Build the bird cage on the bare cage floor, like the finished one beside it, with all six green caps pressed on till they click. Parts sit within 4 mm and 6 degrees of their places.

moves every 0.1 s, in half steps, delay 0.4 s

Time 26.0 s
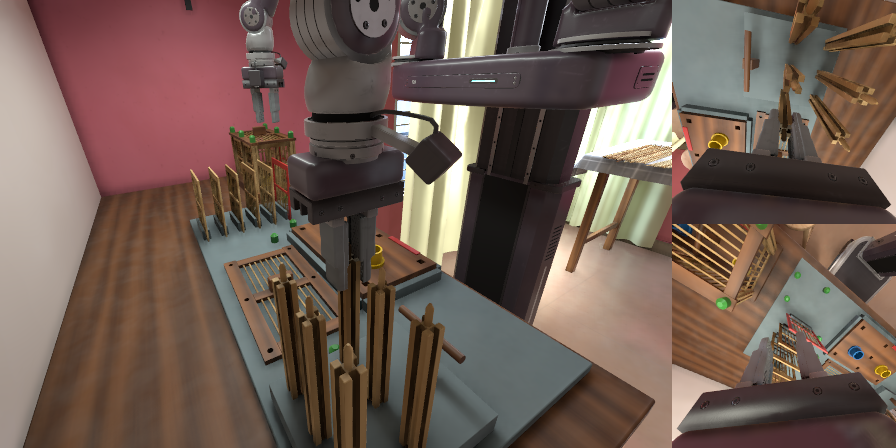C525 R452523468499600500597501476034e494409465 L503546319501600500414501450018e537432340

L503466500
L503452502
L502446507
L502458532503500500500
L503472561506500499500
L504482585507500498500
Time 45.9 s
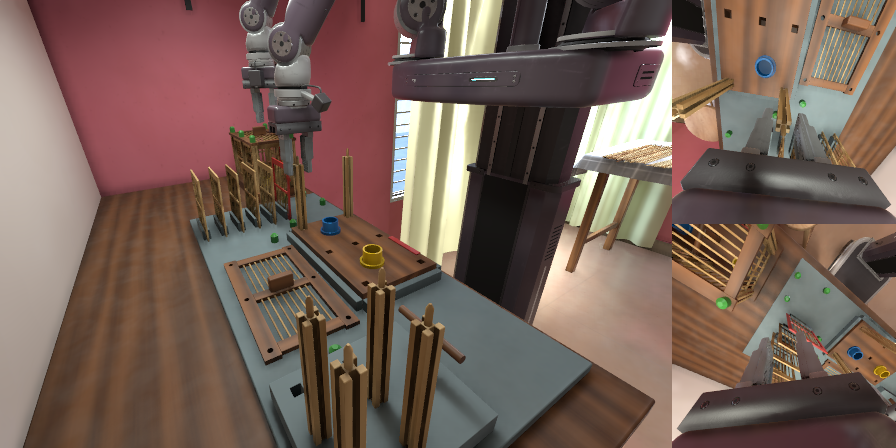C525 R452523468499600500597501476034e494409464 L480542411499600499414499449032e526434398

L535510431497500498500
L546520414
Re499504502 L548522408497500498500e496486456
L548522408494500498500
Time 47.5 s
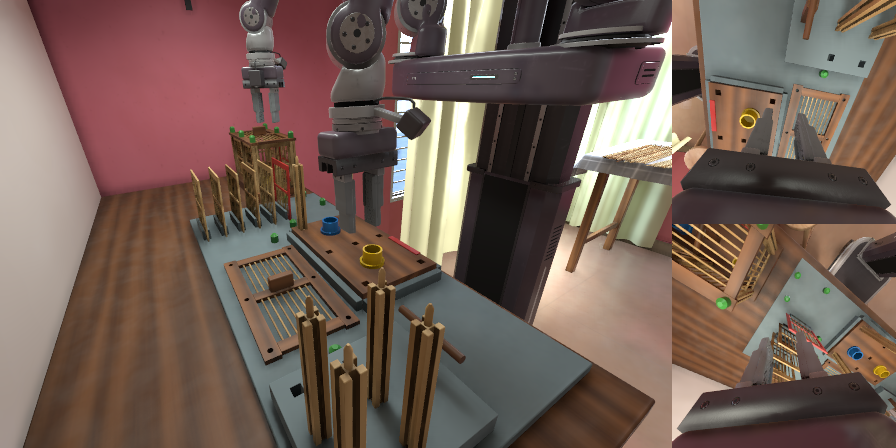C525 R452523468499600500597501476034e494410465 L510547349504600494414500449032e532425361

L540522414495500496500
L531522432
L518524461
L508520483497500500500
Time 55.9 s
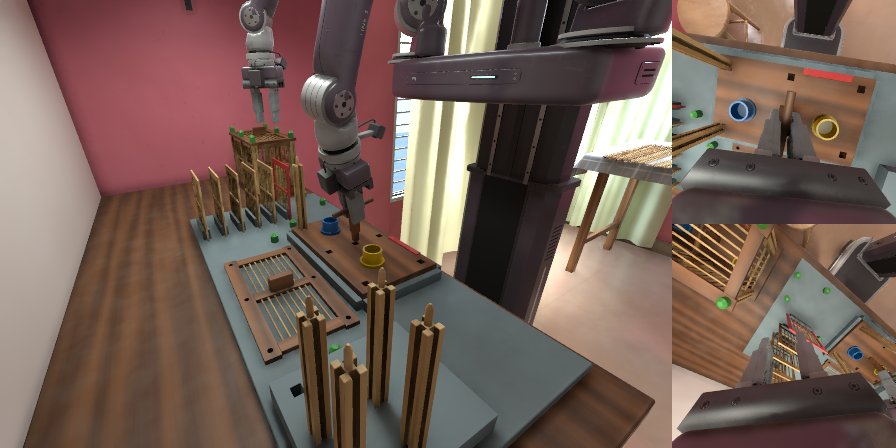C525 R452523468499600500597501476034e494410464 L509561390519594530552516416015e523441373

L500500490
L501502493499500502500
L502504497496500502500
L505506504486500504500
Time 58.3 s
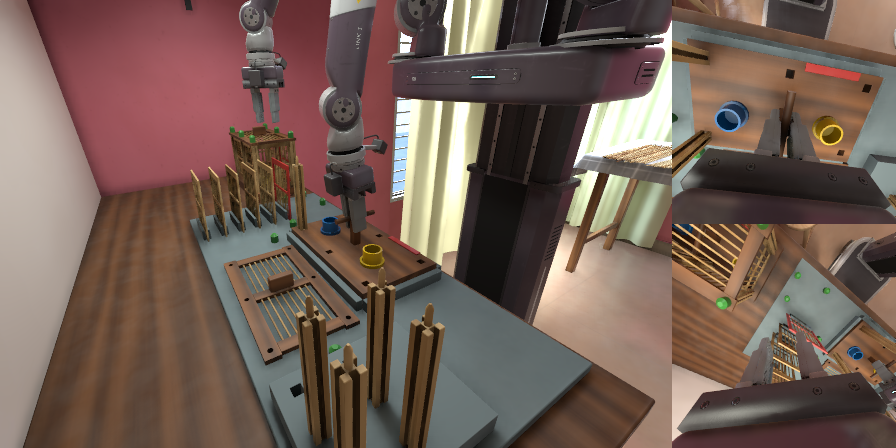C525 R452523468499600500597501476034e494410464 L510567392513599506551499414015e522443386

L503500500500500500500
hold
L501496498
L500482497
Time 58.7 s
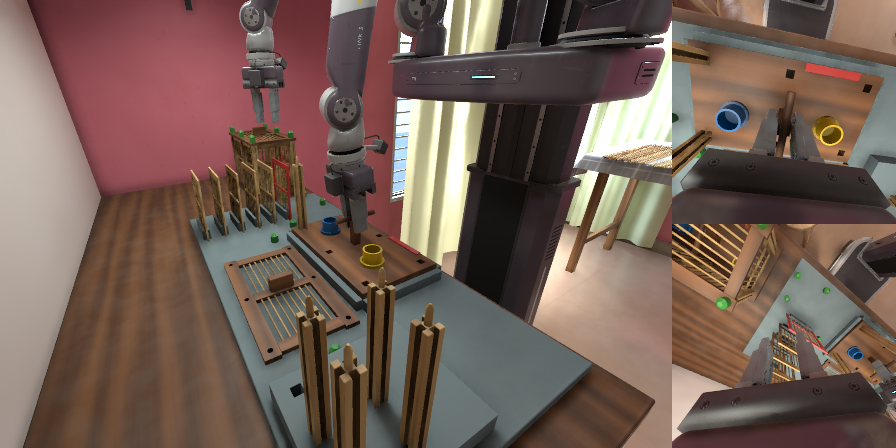C525 R452523468499600500597501476034e494410464 L510567392512599507551500414033e522443386

L500468497
L498450496
L499438492500504500500
L500450474497514500500
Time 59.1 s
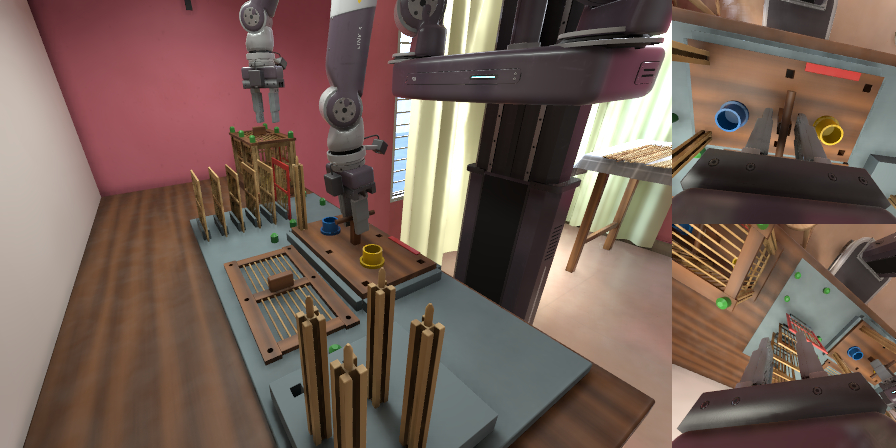C525 R452523468499600500597501476034e494410464 L510567392513599506550499414032e522443386

L501470457497522500500
L502478446497530500500
L503480438496534499500
L503482436494534498500
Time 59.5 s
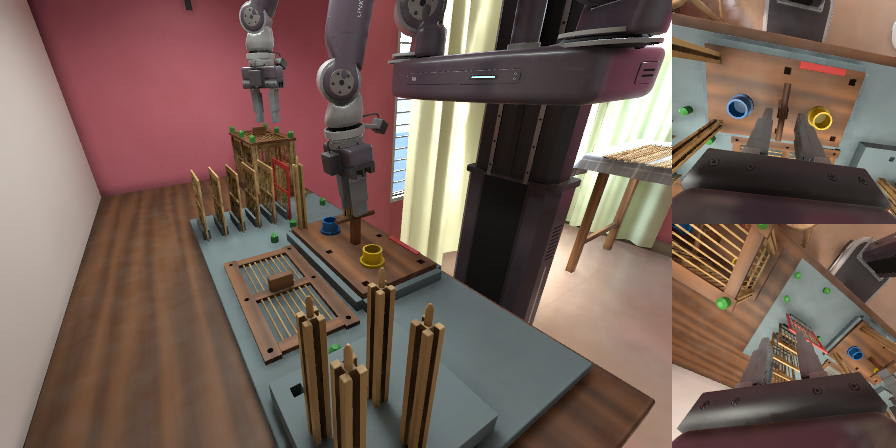C525 R452523468499600500597501476034e494410464 L509556391512599506548499412032e525434385

L503482438496534499500
L503482438496534499500
L504482437494534498500
L503482436495534496500
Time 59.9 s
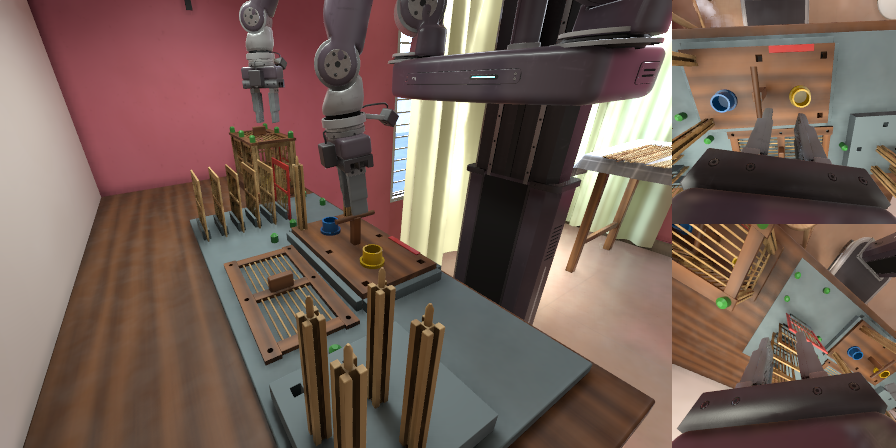C525 R452523468499600500597501476034e494410464 L509551378513599501527497404032e526430378

L501482437495534496500
L501482437495534496500
L501482437495534496500
L503480436497536495500
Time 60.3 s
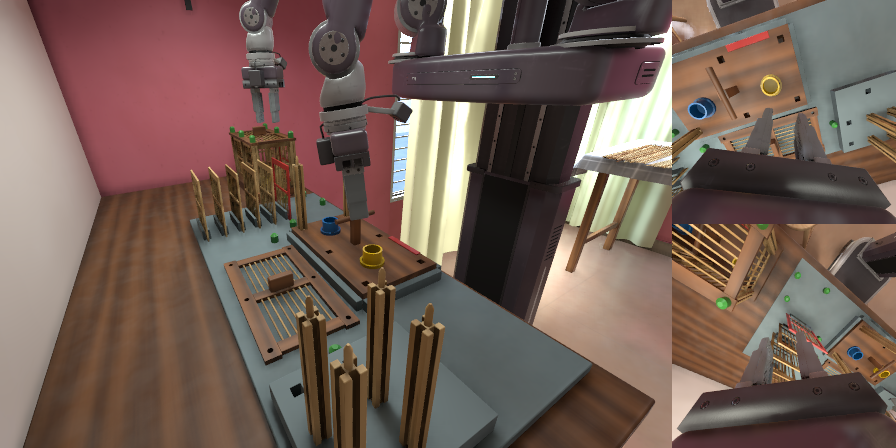C525 R452523468499600500597501476034e494410464 L509548365514599495502495400032e528427371

L504480437495536493500
L501482437495534493500
L501482437495534493500
L501482437497534495500
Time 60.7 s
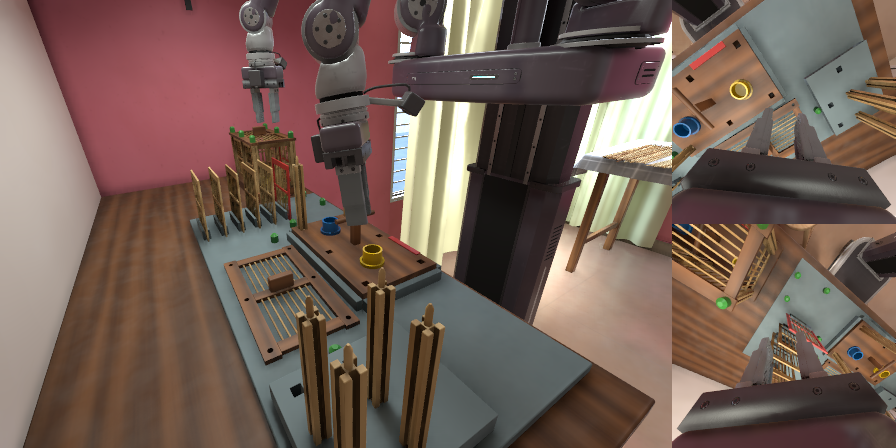C525 R452523468499600500597501476034e494410464 L509544351515598489476493403032e530425364

L501482437498534493500
L504482437496534492500
L503482436495532491500
L501482437495532491500
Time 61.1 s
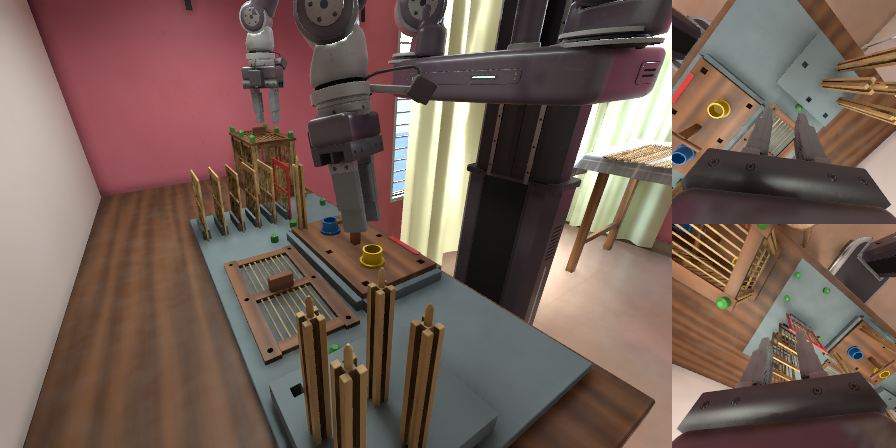C525 R452523468499600500597501476034e494410465 L509540338516597483451492413032e532424358

L502482440497532490500
L502482443497532490500
L502484446496528492500
L503492461498520493500
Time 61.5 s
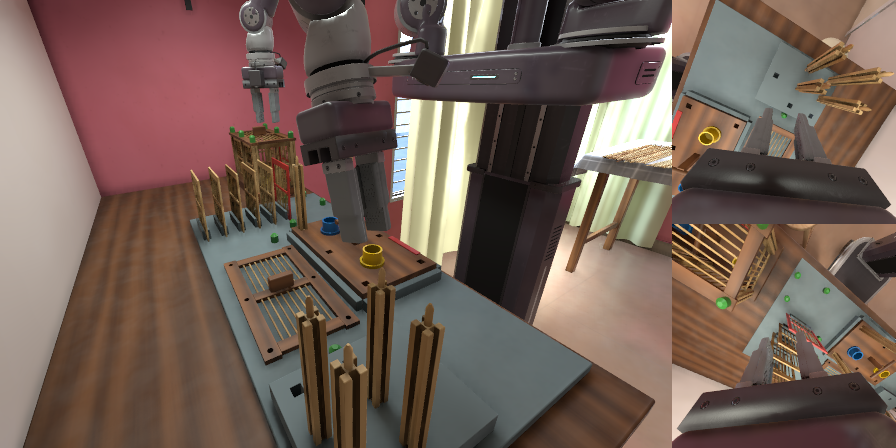C525 R452523468499600500597501476034e494410465 L509536324517596477431495428032e534423352

L503498477498512496500
L502502488498506499500
L502506497
L502504501
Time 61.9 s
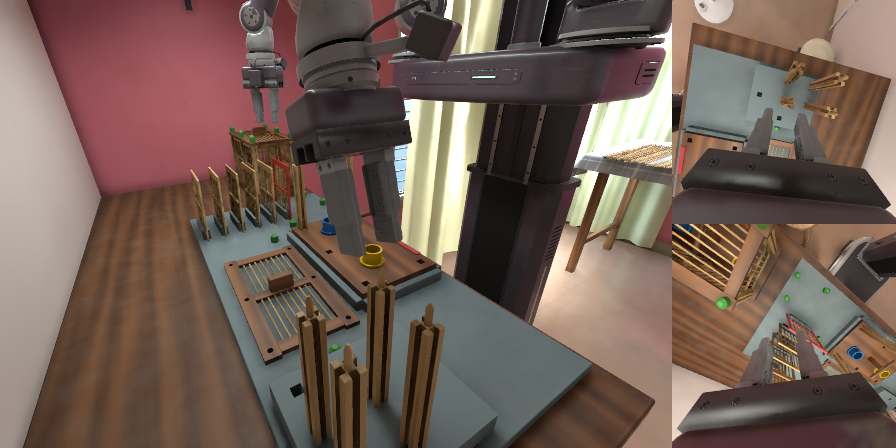C525 R452523468499600500597501476034e494410465 L508533312518594472416499445032e536423348

hold
hold
hold
hold
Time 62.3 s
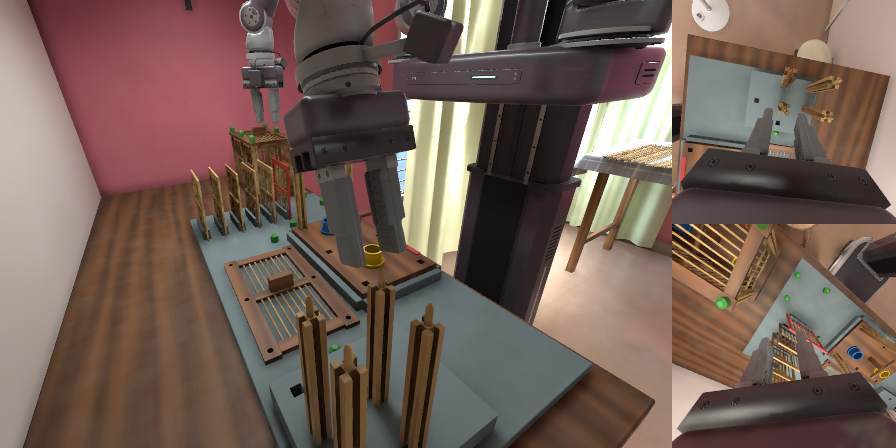C525 R452523468499600500597501476034e494410465 L509534310518594470414500449032e536425346

L505510497
L506524492
L508538486
L510542485
L512536489
L508524493
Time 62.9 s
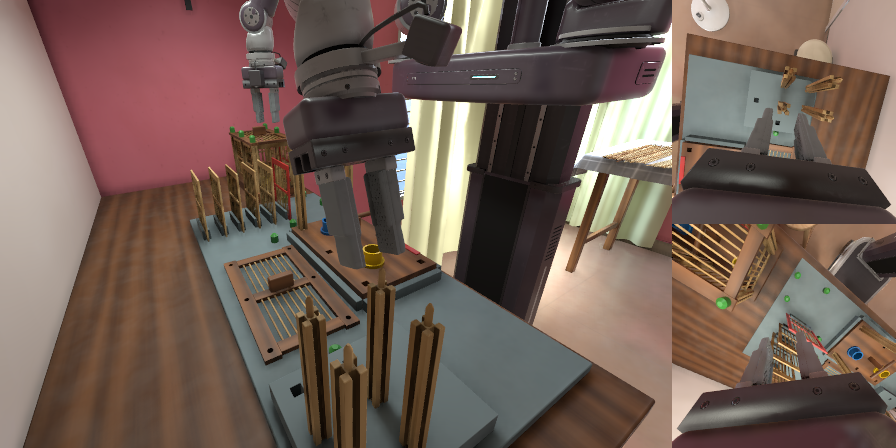C525 R452523468499600500597501476034e494410465 L509535310518594470414500449032e536425346

L505512497
L504506498
L504504498
hold
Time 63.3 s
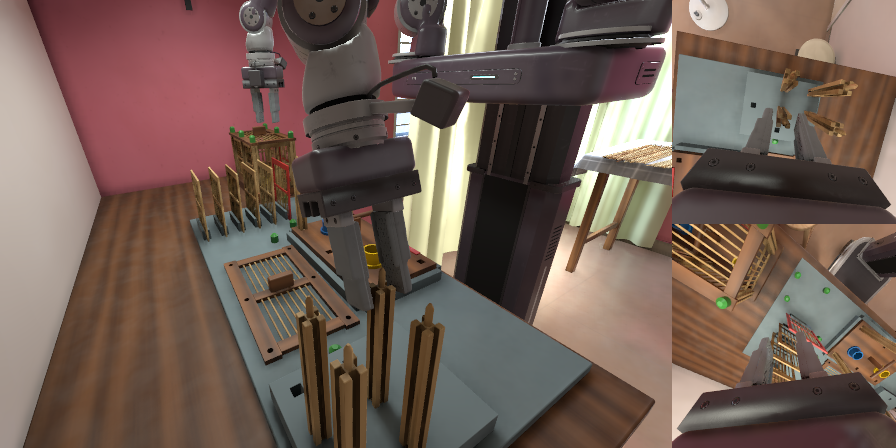C525 R452523468499600500597501476034e494410465 L510544307518594471414501449032e534432343

L501498498
L501498498499500502468
L502498501
hold
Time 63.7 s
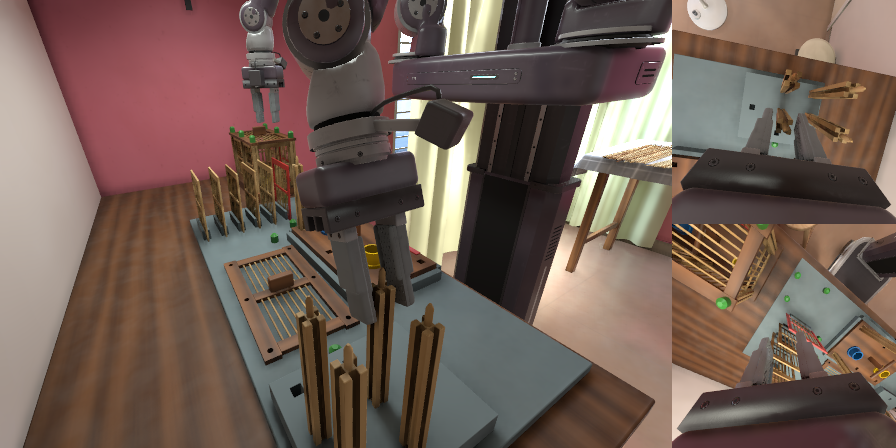C525 R452523468499600500597501476034e494410465 L511546306518594470414500449032e534434342

hold
L503498500
hold
hold
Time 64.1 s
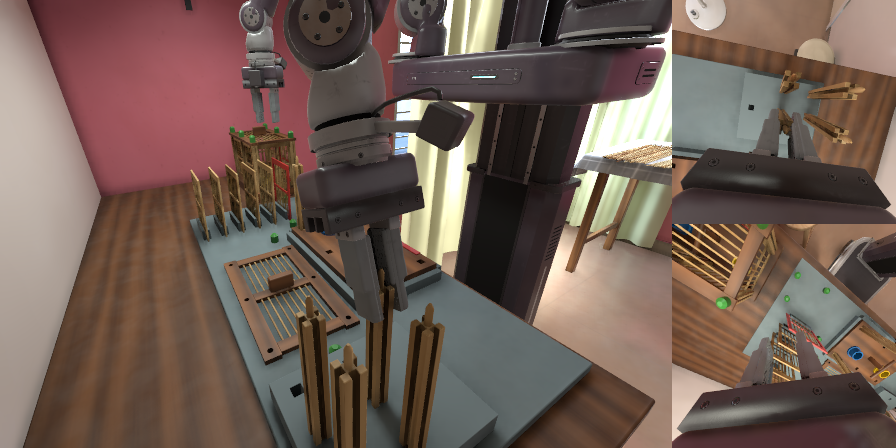C525 R452523468499600500597501476034e494410465 L510546306517594470414500449018e534434342

L503484500
L503468500
L502454501
L503446505
L506452528
L511468554497500500500
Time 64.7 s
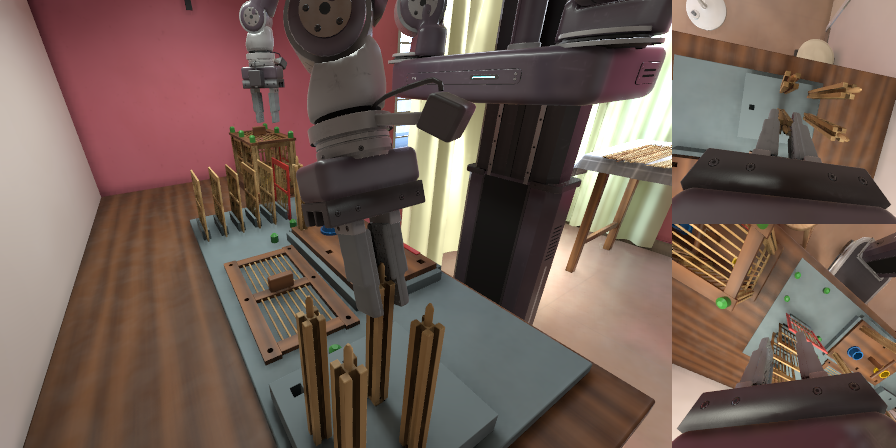C525 R452523468499600500597501476034e494410465 L510545306517594470414500449018e534432342

L512476578494500501500
L515476594494500501500
L517476601494500501500
L519478602494500501500
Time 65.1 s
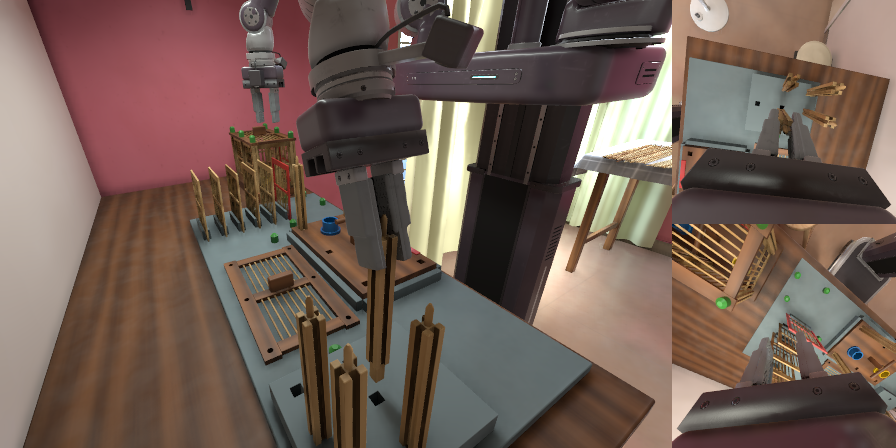C525 R452523468499600500597501476034e494410465 L511534310517594469414499449018e537424345

L519480602494500501500
L517480601496498502500
L517480601495498503500
L517480601494500501500
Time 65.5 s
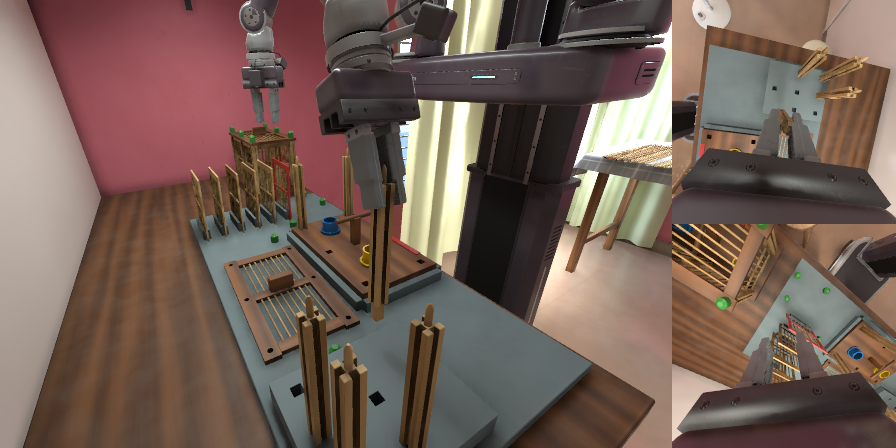C525 R452523468499600500597501476034e494410465 L514529331516592464414495449018e538416359

L517480601494500501500
L519480602494500501500
L518480599494500501500
L517480601496500502500
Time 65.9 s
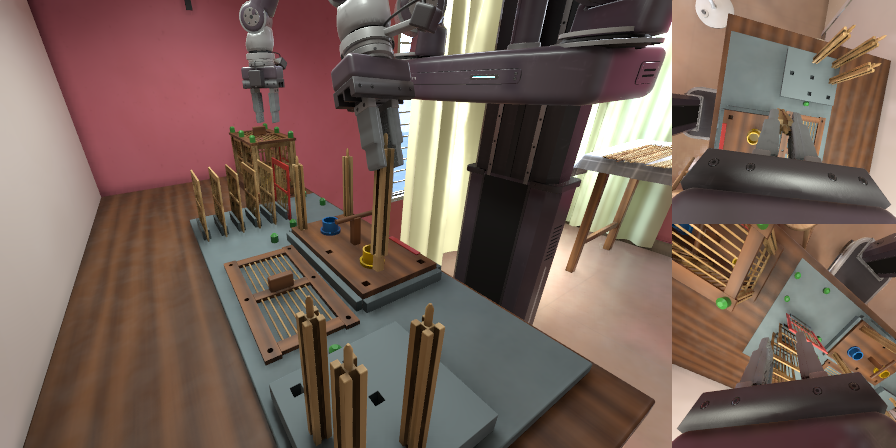C525 R452523468499600500597501476034e494410464 L517525350514591460414491449018e540411375

L517480601496500502500
L517480601494500501500
L517484601494498501500
L517496595494498501500
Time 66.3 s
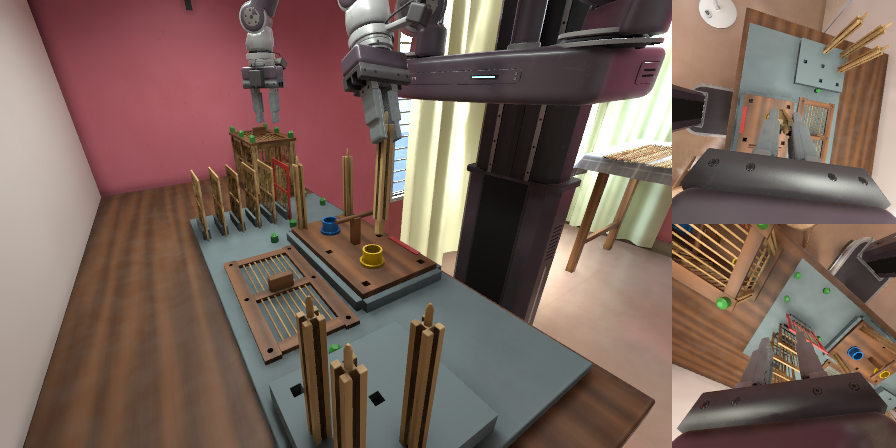C525 R452523468499600500597501476034e494410464 L520520374512588454414486451018e544408390

L515520578496500502500
L510542559
L506564531500500500500
L503574510
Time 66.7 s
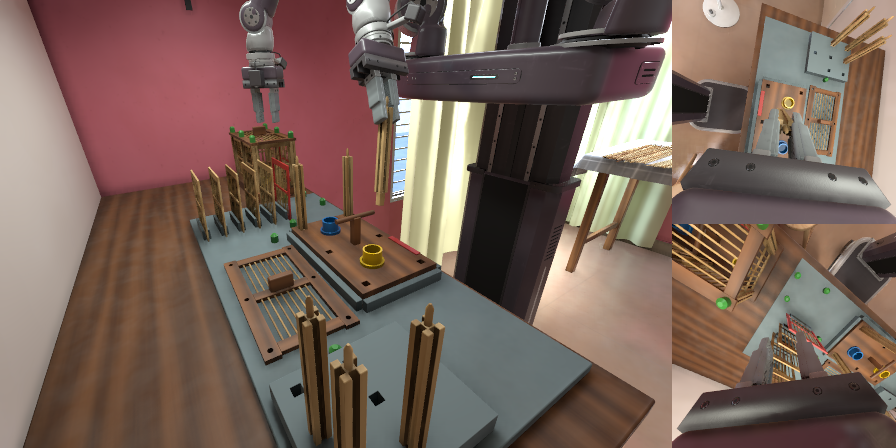C525 R452523468499600500597501476034e494410464 L523516396511586450414482451018e549407405

L502562501
L503542500
L503524500
L503512500
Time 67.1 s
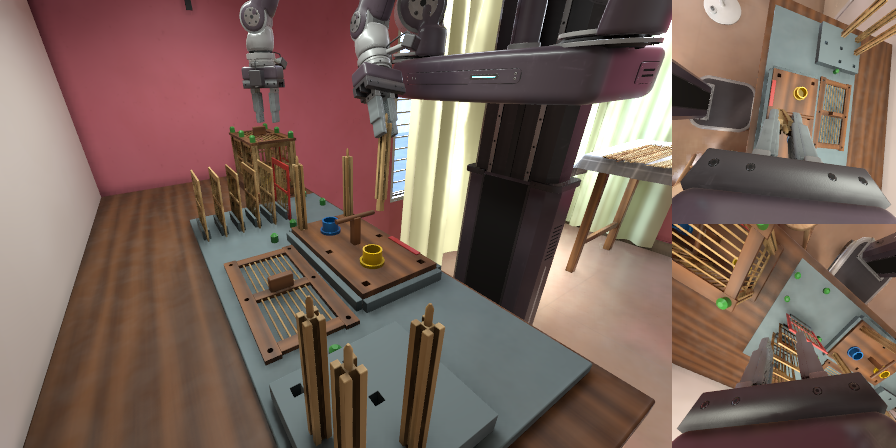C525 R452523468499600500597501476034e494410464 L525527406511584447414481452018e547416415

hold
hold
hold
hold
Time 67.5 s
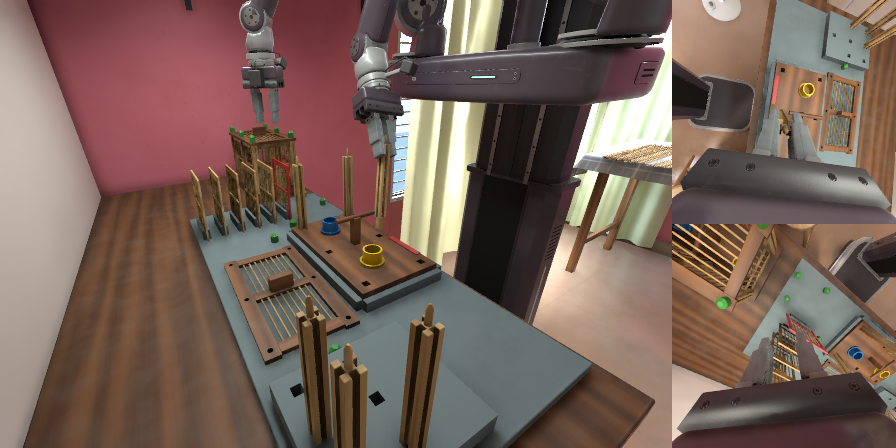C525 R452523468499600500597501476034e494410464 L525535406511585448414481452018e543423418

hold
L504508498
L504516498
L503516500
L503510500
L503506500
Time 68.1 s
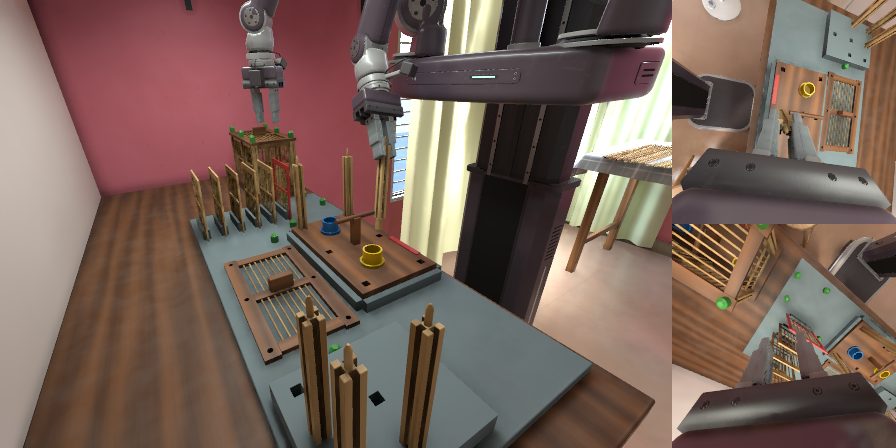C525 R452523468499600500597501476034e494410464 L525535406511585448414481452018e543424418

L503504500
L502502504
L504500508
L507500511
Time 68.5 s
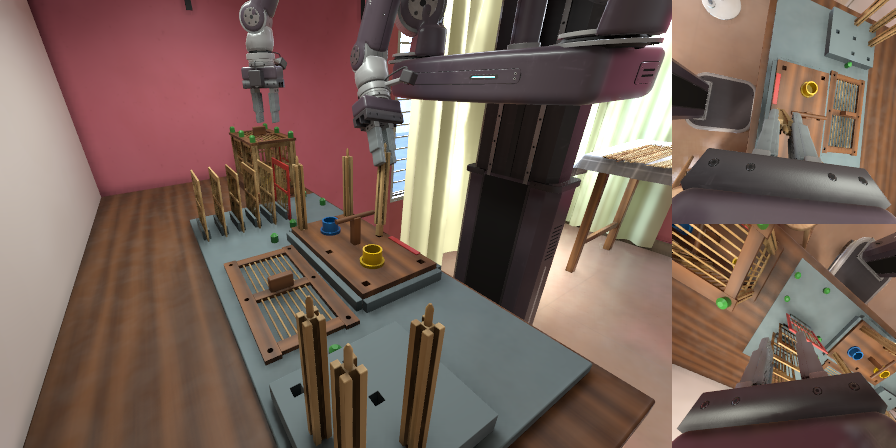C525 R452523468499600500597501476034e494410464 L525539406511585448414481452018e542426419

L505500509
L503502505
L503502500506498499500
L498502486512498497500
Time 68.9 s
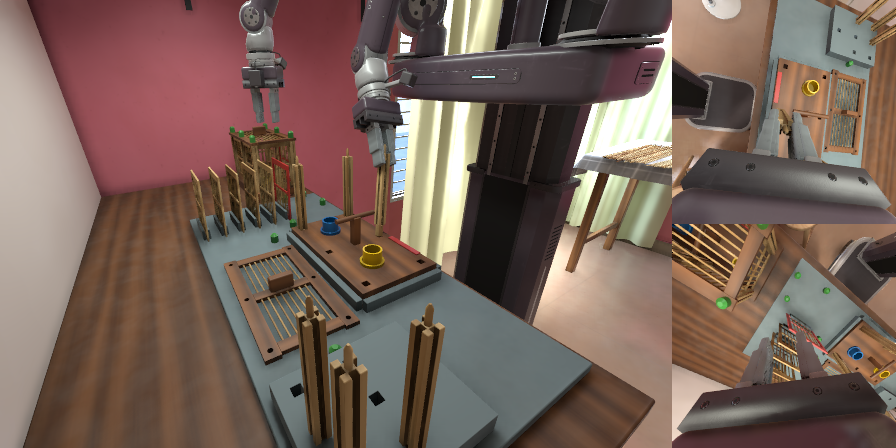C525 R452523468499600500597501476034e494410464 L525539407511585448414481452018e542427420

L497502472521500496500
L495502465525500494500
L495500465522500495500
L495500468519500495500
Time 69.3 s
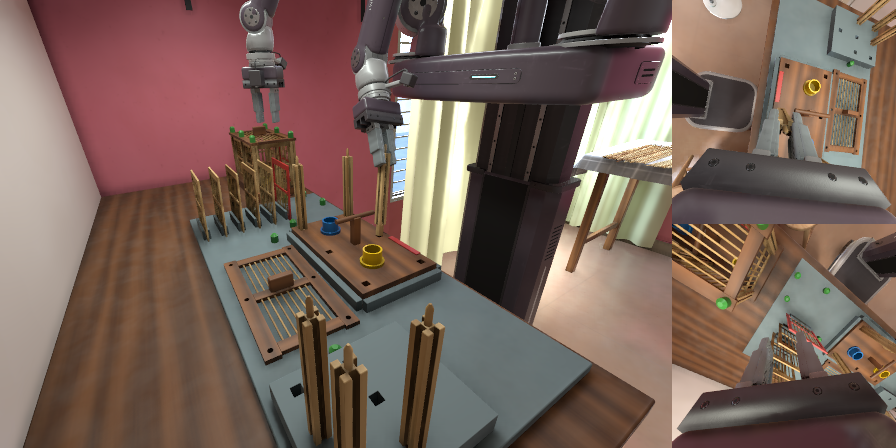C525 R452523468499600500597501476034e494410464 L525540408511585449415482451018e542428420

L497502475514500496500
L498502486
hold
L502498497
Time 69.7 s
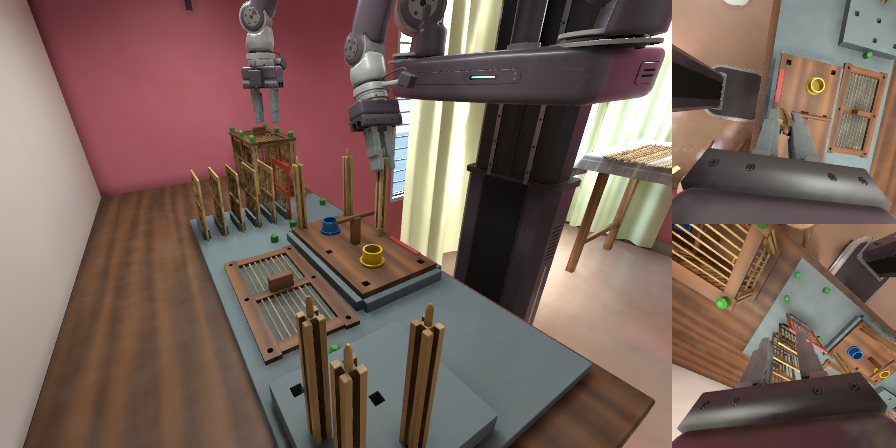C525 R452523468499600500597501476034e494410464 L524541401515592465414495449018e539423410

hold
L502500497
L502506497
L503512500
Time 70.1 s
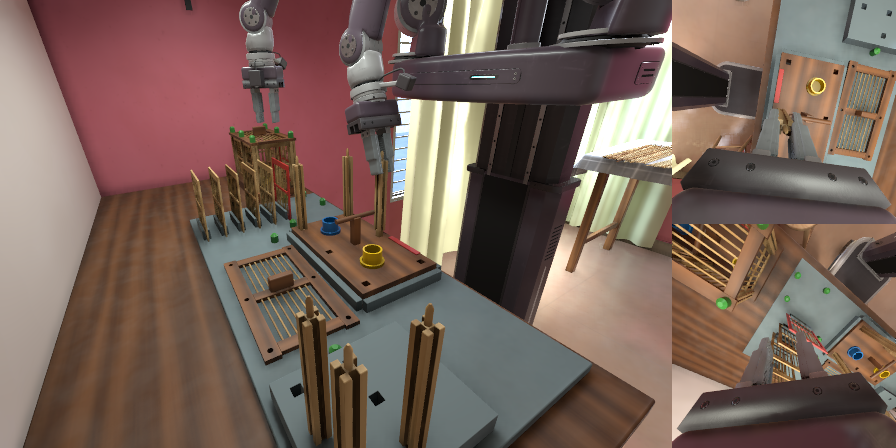C525 R452523468499600500597501476034e494410464 L523541399517594470414499449018e537422405

L503516500
L501516498
L502510497
hold
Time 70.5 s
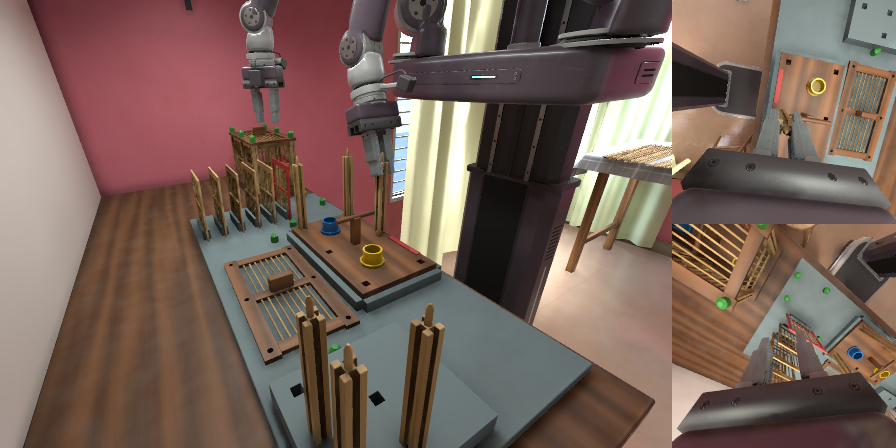C525 R452523468499600500597501476034e494410464 L523542398517594470414499449018e536423405

hold
L503500500500500500514
hold
hold
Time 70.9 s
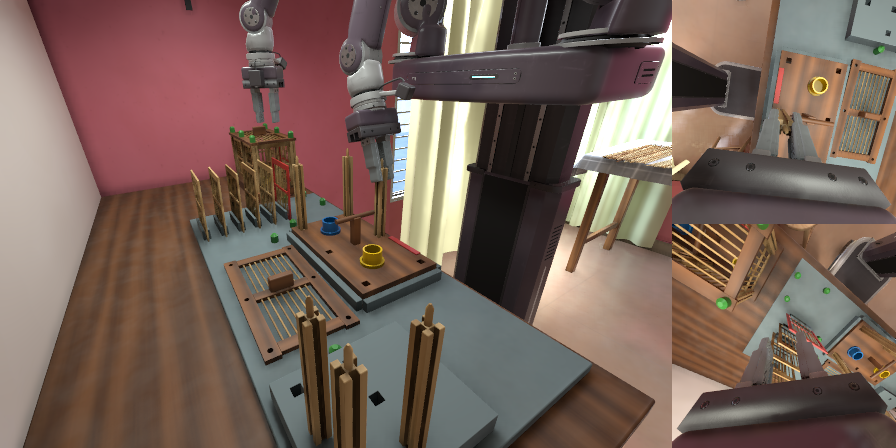C525 R452523468499600500597501476034e494410464 L523545399517594469414499449018e535425406

hold
L502490501
L499478504
L496458512
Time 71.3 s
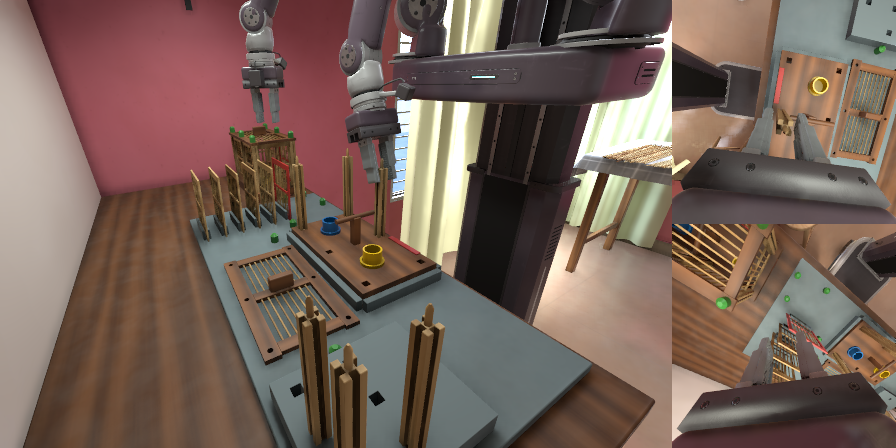C525 R452523468499600500597501476034e494410464 L523545398517594470414499449032e535426406

L494436518
L492436507502500501500
L492454481
L490474449503500502500
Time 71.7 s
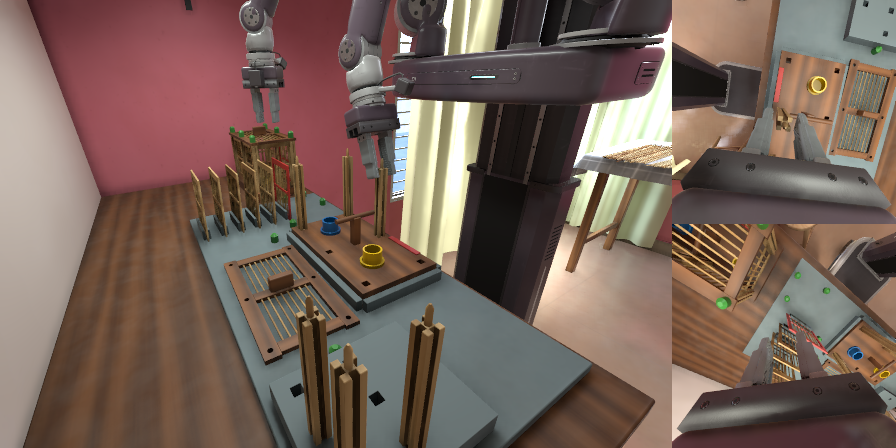C525 R452523468499600500597501476034e494410464 L523542399517594469414499449032e536424406

L481488421508500503500
L479494404508500503500
L478498399506500505500
L478500399506500505500
